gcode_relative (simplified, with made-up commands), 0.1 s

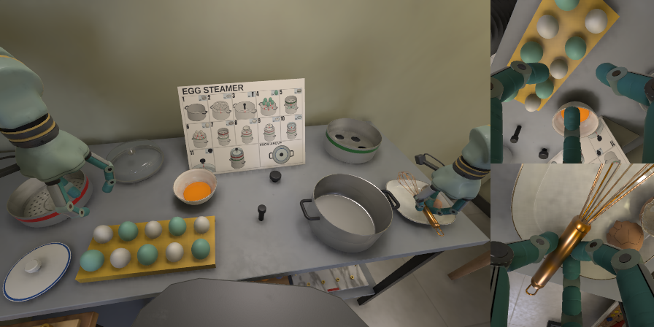R 498 -492 48, 1 0 -100, 9 -100 0, 9, tips 0 -23 147, 5 4 144, -8 4 144. L 350 341 216, 0 0 -100, 23 97 -1, 51, tips 0 34 146, 29 -16 146, -29 -17 146. Base. Head 4 44. Camera 108 5 567, 71 5 -70, 7 -100 0

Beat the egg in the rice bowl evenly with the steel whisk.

T1 G91 G1 X0.0 Y0.0 Z0.0 A0.0 B0.0 C0.0 S0.0
T2 G91 G1 X-0.4 Y-0.1 Z0.2
